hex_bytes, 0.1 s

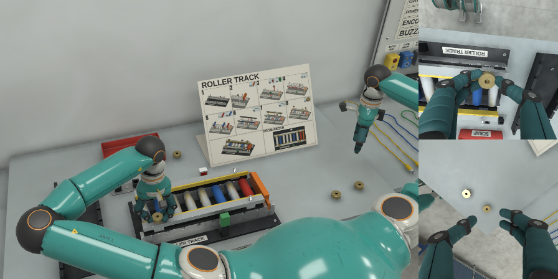R 468 829 1034, 0 100 0, 38 0 93, 39, tips 0 -29 145, 12 28 146, -12 27 146. L -139 886 784, -1 100 0, -94 0 -35, 20, tips 0 19 145, 12 -18 146, -12 -19 146. Base. Camera 1003, 0 62 78, 100 0 0

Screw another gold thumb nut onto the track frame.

800800800800800800B018008008008008008008008008008027F9809800800800F4D800800800800800800800800800800800800
